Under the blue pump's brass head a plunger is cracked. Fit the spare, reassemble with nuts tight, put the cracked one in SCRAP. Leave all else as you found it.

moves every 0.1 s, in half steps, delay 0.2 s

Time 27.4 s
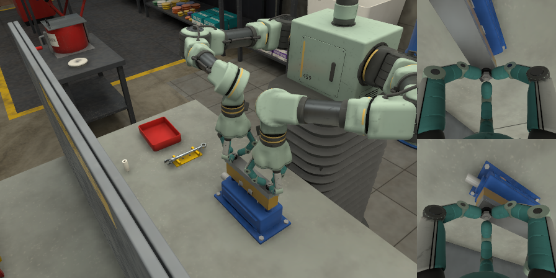C537 R507654432500600500557500418017t500484632i515508632m485508632e483594499 L528654400500600500577500563017t500516633i515492632m485492633e590584370

Rt500504500m504498500 Lt500496500i496502500m505503500
Rt500504500i496498500m502499500 Lt500501500i500499500m501501499
Rt500500499i499500500 Lt500499498i498501498m503502497
Rt500501498i497498498m504498497 Lt500497497i495503496m506504495
R501498502500494500500t500502497i496497496m505497496 L499498503500494500500
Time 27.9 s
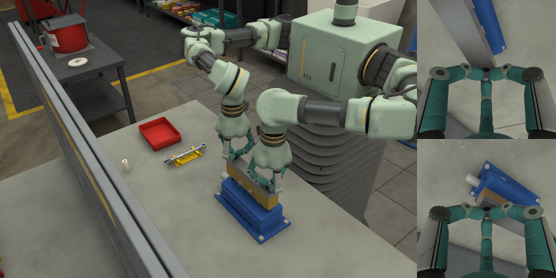C537 R507654432500600500557500418008t500489633i511506633m489507633e483594499 L528654400500600500577500564010t500512633i512493633m489493634e590584370

R501498502500456500500t500502499i497498497m504497497 L500498504500456500500
R502498503500412500500m503498498 L500498504500412500500t500498499i497501498m504502497
R502498503500376500500 L502498503500376500500
R502498503500360500500 L502498503500358500500i496502498
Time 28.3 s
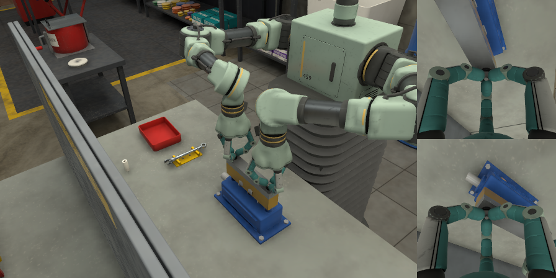C537 R507654432500600500565500424008t500488632i510506632m489506632e483593498 L528654400500600500570500571008t500512632i511494632m490494633e590584370

R502500503500354500500 L502498503500352500500
R502500503500350500500i497498498m504498498 L501498502500352500500m504503497
R502500503500350500500t500503498i496498498m504497497 L501498502500350500500
R502500503500350500500m505497497 L501498502500350500500
